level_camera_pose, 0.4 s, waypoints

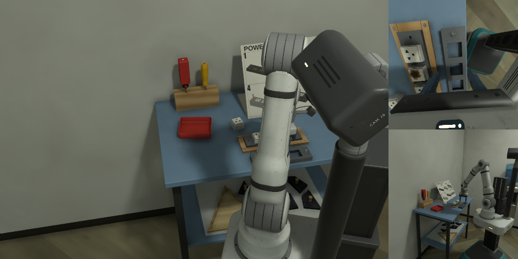R 260 901 1019, 0 100 0, 15 0 -99, 68. Base. Camera 958, -4 62 78, 100 6 0
R565725505500600500515500401068 B500500500

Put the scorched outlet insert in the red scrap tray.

R562722524500600501515500401057
